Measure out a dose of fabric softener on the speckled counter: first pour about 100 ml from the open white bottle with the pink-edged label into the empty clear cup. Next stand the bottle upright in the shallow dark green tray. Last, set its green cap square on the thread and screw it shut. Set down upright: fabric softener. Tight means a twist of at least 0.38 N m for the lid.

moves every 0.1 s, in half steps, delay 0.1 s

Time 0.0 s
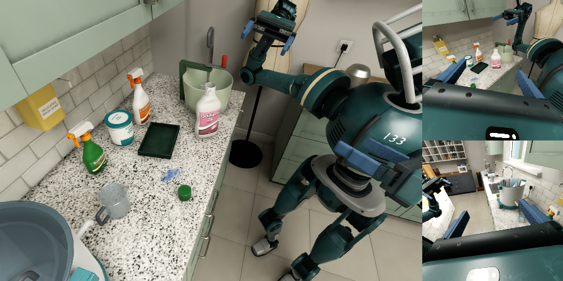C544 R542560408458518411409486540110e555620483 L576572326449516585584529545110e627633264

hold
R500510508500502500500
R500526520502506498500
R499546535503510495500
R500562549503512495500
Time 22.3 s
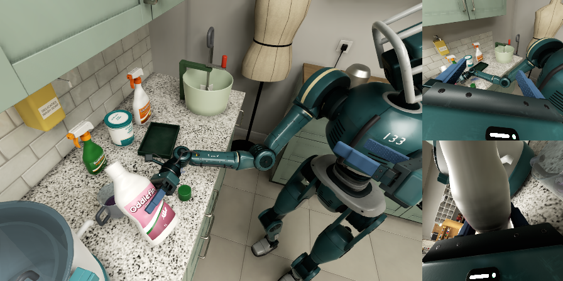C544 R464655334456513411438567541061e562658394 L576572326449516585584529545110e627633265

R489454596512514518500e508520527
R490456600512516518500e505518525
R488462600512516518500e503516532
R488468602512516518500e500516539
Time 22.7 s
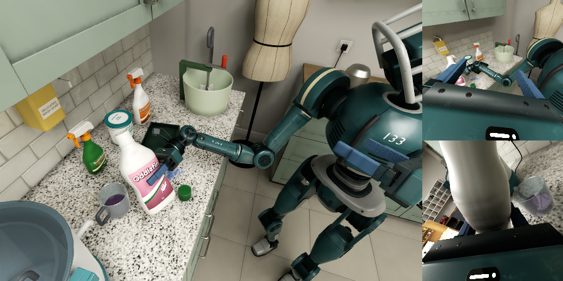C544 R463646352446515417435554553061e563662399 L576572326449516585584529545110e627634264

R488474609514518518500e499514543
R487482607516518517500e499514545
R488486609518516517500e499512547
R490494608518516517500e502512549
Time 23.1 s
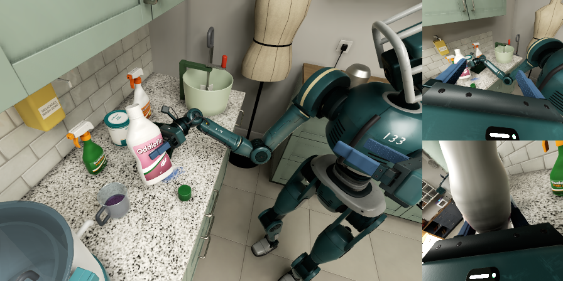C544 R459642378432517428437536568061e563666411 L576572326449516585584529545110e627633265

R489500606518516517500e506514548
R490506608518516517500e506512550
R489514606519516514500e510512547
R491520604519516512500e512510547
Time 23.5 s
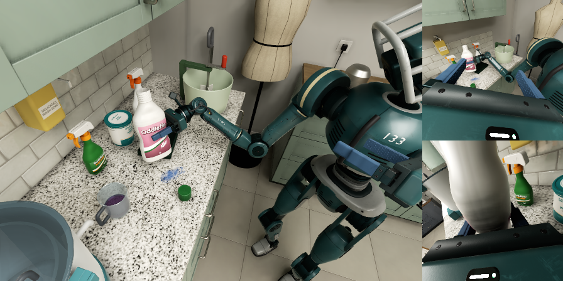C544 R457643402422517440442518580061e565668422 L576572326449516585584529545110e627633264

R492524598517516513500e513510542
R493526585517512511500e514508536
R495530556511508506500
R499528525505504503500
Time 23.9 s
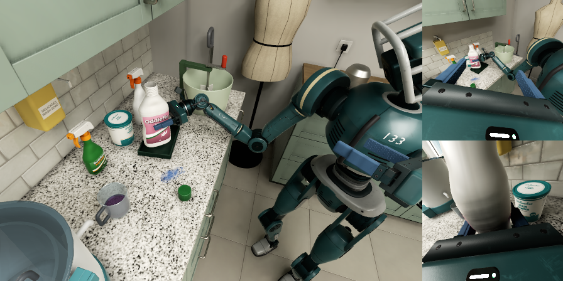C544 R455648420416518449449503586061e567670429 L576572326449516585584529545110e627633264

R501516504
R502504500
hold
hold
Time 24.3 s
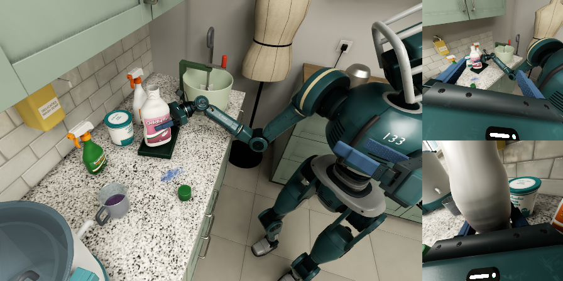C544 R455653423414518451451501587061e568671430 L576572326449516585584529545110e627633264

hold
R500496500500500502500
R502496498
hold
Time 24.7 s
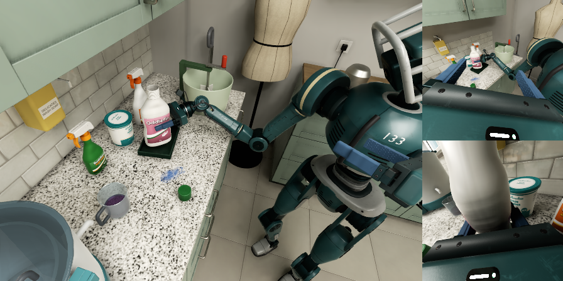C544 R455653423414518451451500587061e568671430 L576572326449516585584529545110e627633264

hold
hold
R500498500
R500502498
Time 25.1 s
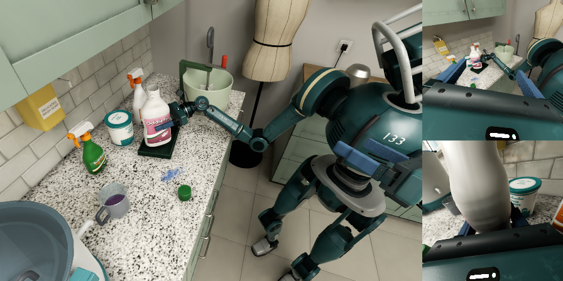C544 R455653423414518451451500587061e568671430 L576572326449516585584529545110e627633264

R501504496
R501506496
R502506498
R502506500
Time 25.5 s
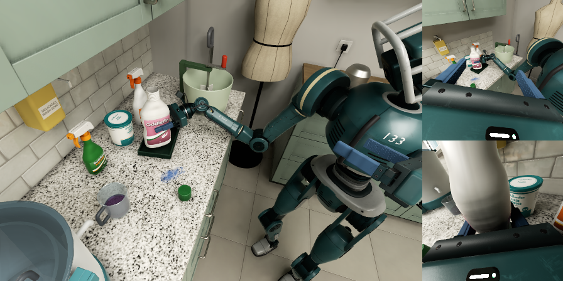C544 R455654422414517451451500587061e569671430 L576572326449516585584529545110e627633264

R502508502
R500506502
R500506500
R502506500
